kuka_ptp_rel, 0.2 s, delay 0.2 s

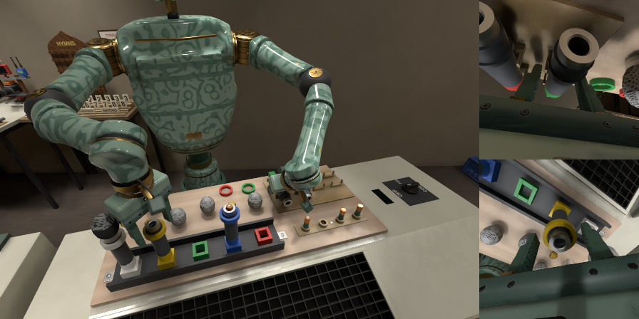R joints 83 16 -80 63 113 -110 37, 568 -109 137, 0 0 -100, 71 -71 0, 64. L joints 81 31 -110 66 149 -112 69, 407 251 23, -61 -1 -79, 1 -100 0, 51. Torso joints 410. Base. Camera 902 18 523, -80 17 -58, 23 97 -4

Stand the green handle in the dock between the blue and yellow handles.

R: PTP_REL {A1 0.00, A2 -0.05, A3 0.01, A4 -0.11, A5 -0.01, A6 0.00, A7 -0.06}
L: PTP_REL {A1 -0.13, A2 -0.26, A3 0.03, A4 -0.50, A5 0.01, A6 -0.23, A7 -0.33}
L: GRIP(0.0)
